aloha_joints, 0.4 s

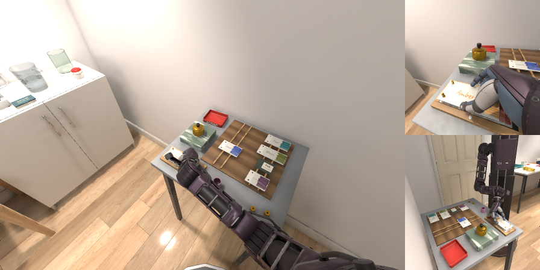R joints 19 8 -39 96 -19 -66 104, 554 2 817, 48 49 -73, 71 -70 0, 27, tips 13 11 105, 13 63 105, 5 37 56, -8 35 49, -18 34 45. Torso joints 666. Base. Head -10 47. Camera 129 -15 1388, 68 -12 -73, -17 -99 0
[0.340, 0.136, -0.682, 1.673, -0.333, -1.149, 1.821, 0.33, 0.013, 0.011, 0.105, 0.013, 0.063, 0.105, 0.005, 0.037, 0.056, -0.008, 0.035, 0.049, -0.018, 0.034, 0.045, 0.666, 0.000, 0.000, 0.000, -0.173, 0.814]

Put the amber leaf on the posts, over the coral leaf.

[0.341, 0.140, -0.698, 1.647, -0.344, -1.132, 1.843, 0.14, 0.013, 0.018, 0.103, 0.013, 0.056, 0.104, 0.005, 0.037, 0.056, -0.008, 0.034, 0.050, -0.018, 0.034, 0.045, 0.666, 0.000, 0.000, 0.000, -0.172, 0.813]
